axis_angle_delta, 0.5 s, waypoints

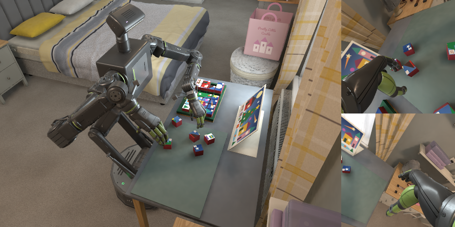R 352 -411 1176, 0 -1 -100, 100 0 0, 96, tips 15 -12 123, 21 106 124, 4 106 125, -13 107 122, -28 104 102. L 406 18 856, 0 0 -100, -78 62 0, 55, tips 16 -12 124, 24 -82 125, 6 -82 125, -10 -40 66, -21 -39 59. Base. Camera 692 -1000 1909, -29 67 -68, 93 36 -4

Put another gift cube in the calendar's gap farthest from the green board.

right position: -0.1 0.0 0.0; thumb: 0.0 0.0 0.0
left position: 0.9 -4.8 -1.2; rotation: 0.02 -0.08 1.00 5.7; gripper: 5.5; thumb: 0.0 0.0 0.0; index: 0.0 0.0 0.0; middle: 0.0 0.0 0.0; ring: 0.0 0.0 0.0; little: 0.0 0.0 0.0
base: 0.0 0.0 0.0
